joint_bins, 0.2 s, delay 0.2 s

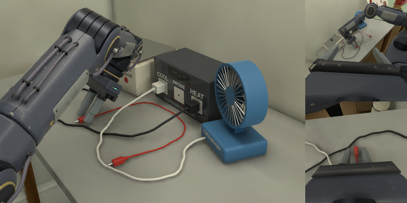R joints -13 73 6 46 2 98 44, 498 20 848, -62 23 -75, 35 94 0, 33. L joints 0 -33 -15 109 32 78 82, 288 233 1211, 51 -73 -46, -86 -38 -34, 110. Torso joints 461. Camera -118 -667 1347, 71 53 -46, 58 -82 -4

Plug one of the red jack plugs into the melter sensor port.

128 128 128 128 128 128 128 0 128 128 128 128 128 128 128 255 128
